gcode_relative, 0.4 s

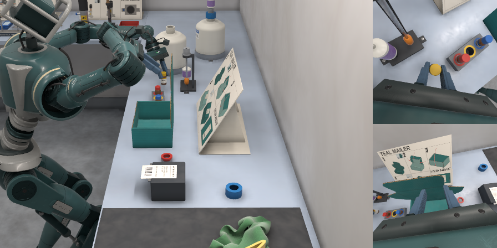R 393 -240 312, 69 -33 -64, -43 -90 0, 42. L 638 169 79, 13 -49 -86, -97 -25 0, 26. Base. Camera -345 -1696 978, 45 75 -48, 86 -51 0

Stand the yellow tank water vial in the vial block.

T2 G91 G1 X-42.8 Y-55.0 Z50.7 A0.1 B-0.2 C-17.9 S17.5
